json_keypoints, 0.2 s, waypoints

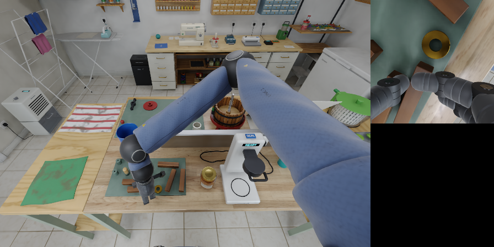R 420 178 50, 10 13 -99, -92 -37 -14, 23, tips 0 -42 180, 15 -14 155, -15 19 178. Base. Head 0 46. Camera 136 -3 807, 69 0 -72, 0 -100 0
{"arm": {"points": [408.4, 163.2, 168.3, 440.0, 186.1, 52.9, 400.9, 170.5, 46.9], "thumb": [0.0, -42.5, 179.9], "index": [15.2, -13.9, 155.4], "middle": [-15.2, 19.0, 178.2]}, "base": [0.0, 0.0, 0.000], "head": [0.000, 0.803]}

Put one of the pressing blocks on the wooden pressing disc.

{"arm": {"points": [402.4, 166.3, 158.3, 418.7, 182.1, 40.0, 400.0, 174.5, 38.2], "thumb": [0.0, -18.3, 173.2], "index": [15.2, -13.9, 155.5], "middle": [-15.2, 18.9, 178.2]}}
